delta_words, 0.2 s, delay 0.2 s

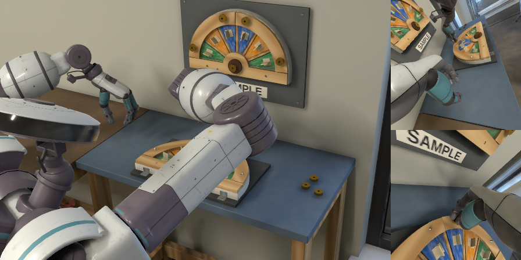R 52 839 1467, 2 100 2, 96 -3 27, 0, tips 8 55 150, 32 58 152, 9 79 154. L -301 806 1585, 0 100 1, -99 0 10, 32, tips 22 -32 154, 34 -84 155, 9 -84 155. Camera 1755, -2 48 88, 100 5 0

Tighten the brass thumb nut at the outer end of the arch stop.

R right 0 tipaway 0 open 8t509487503i501513502m500498500 L right 0 open 1t500500500i500501501
